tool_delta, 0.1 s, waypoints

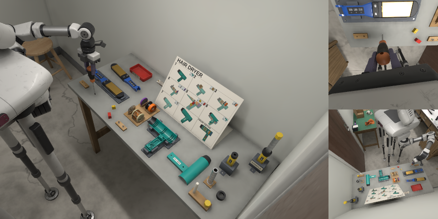R -337 843 991, -6 99 -10, 83 0 -56, 32. Base. Camera 1021, 5 75 66, 100 -7 0

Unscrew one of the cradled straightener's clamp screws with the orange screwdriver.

R501500492500510500496 B500500500
